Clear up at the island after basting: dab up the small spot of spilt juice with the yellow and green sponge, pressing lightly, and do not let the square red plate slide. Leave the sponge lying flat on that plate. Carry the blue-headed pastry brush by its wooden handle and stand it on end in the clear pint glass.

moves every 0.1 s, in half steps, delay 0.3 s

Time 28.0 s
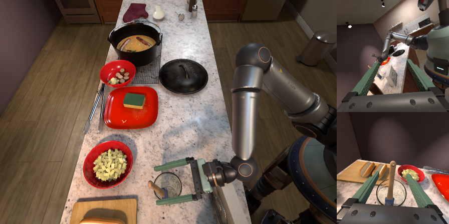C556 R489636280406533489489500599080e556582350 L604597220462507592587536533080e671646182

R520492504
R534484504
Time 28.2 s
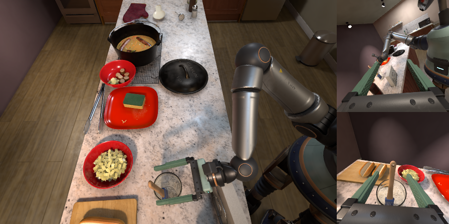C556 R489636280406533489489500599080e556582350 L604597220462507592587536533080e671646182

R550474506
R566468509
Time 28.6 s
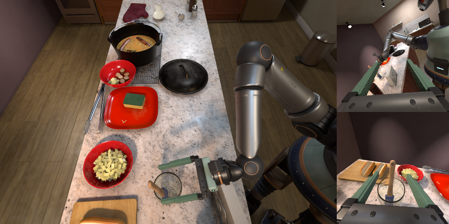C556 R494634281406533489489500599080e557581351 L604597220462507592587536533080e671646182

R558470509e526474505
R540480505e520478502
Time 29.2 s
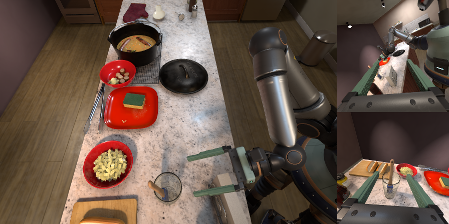C556 R514624283406533489488500599080e565575355 L604597220463507592587536533080e671646182

hold
hold
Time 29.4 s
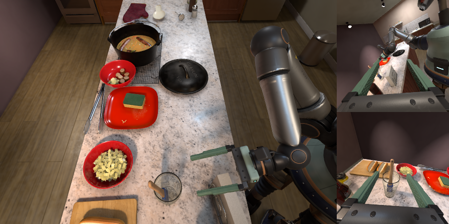C556 R515623284406533489488500599080e565574356 L604597220462507592587536533080e671646182

hold
hold
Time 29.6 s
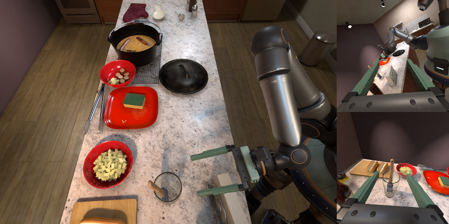C556 R515623284406533489488500599080e565574355 L604597220462507592587536533080e672646182

hold
hold
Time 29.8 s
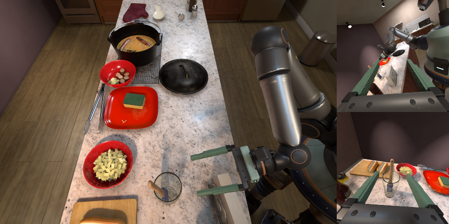C556 R515623284406533489489500599080e565574355 L604597220462507592587536533080e672646182

hold
hold
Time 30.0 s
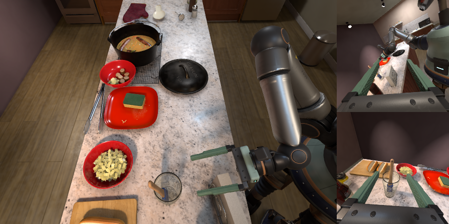C556 R515623284406533489488500599080e565574355 L604597220462507592587536533080e672646182

hold
hold
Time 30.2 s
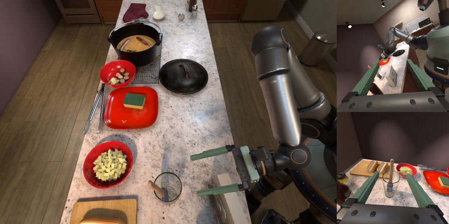C556 R515623284406533489488500599080e565574356 L604597220462507592587536533080e672646182

hold
hold
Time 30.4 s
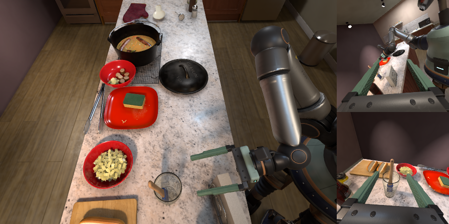C556 R515623284406533489488500599080e565574356 L604597220462507592587536533080e672646182

hold
hold
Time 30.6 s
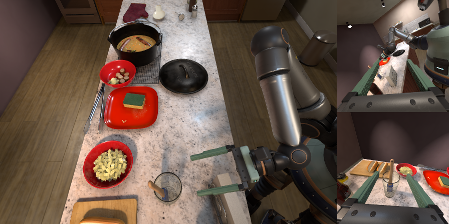C556 R515623284406533489488500599080e565574356 L604597220462507592587536533080e672646182

hold
hold
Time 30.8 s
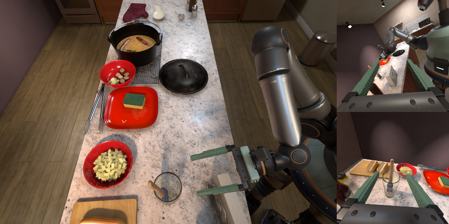C556 R515623284406533489488500599080e565574355 L604597220462507592587536533080e672646182

done
